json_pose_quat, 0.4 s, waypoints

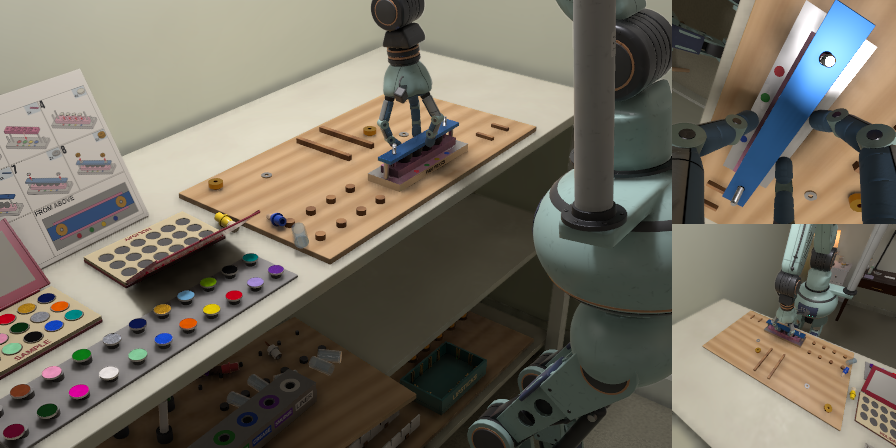R 365 -11 73, -16 -3 -99, 99 -2 -16, 53, tips 0 -35 146, 30 17 147, -30 17 147. Base. Camera -527 1275 779, 56 -66 -50, -77 -64 -1
{"arm": {"position": [0.365, -0.011, 0.073], "rotation": [0.043, -0.710, -0.700, 0.067], "gripper": 0.053, "thumb": [0.000, -0.035, 0.146], "index": [0.030, 0.017, 0.147], "middle": [-0.030, 0.017, 0.147]}, "base": [0.000, 0.000, 0.000]}

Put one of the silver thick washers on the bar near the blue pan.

{"arm": {"position": [0.365, -0.011, 0.093], "gripper": 0.054, "index": [0.030, 0.018, 0.147]}, "base": [0.000, 0.000, 0.001]}
